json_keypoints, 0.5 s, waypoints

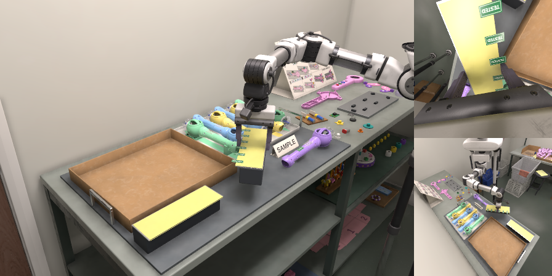R 707 291 154, 0 -1 -100, 100 7 0, 75. Base. Camera 579 1234 663, 25 -85 -46, -96 -28 0
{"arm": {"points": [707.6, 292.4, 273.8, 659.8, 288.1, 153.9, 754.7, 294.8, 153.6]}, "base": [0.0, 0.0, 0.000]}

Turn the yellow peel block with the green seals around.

{"arm": {"points": [697.7, 301.2, 279.1, 668.4, 270.0, 159.7, 724.9, 329.5, 158.5]}, "base": [0.1, 0.2, 0.000]}
